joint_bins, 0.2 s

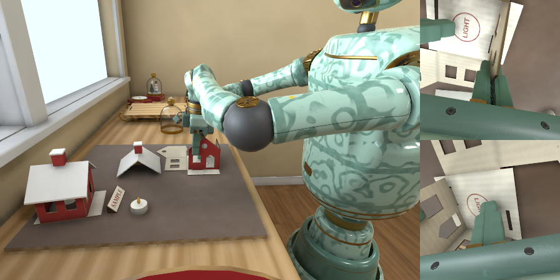R joints 70 37 -70 97 112 -84 -112, 489 -85 26, -6 50 -86, 12 -85 -51, 0. L joints 86 8 -79 85 113 -120 123, 502 -9 81, 6 1 -100, -14 99 0, 3. Torso joints 285. Base. Camera 445 644 382, 2 -93 -38, -100 -3 3

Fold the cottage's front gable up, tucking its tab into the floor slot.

128 128 128 128 128 128 128 0 128 127 128 126 128 128 127 9 128 128 128 128
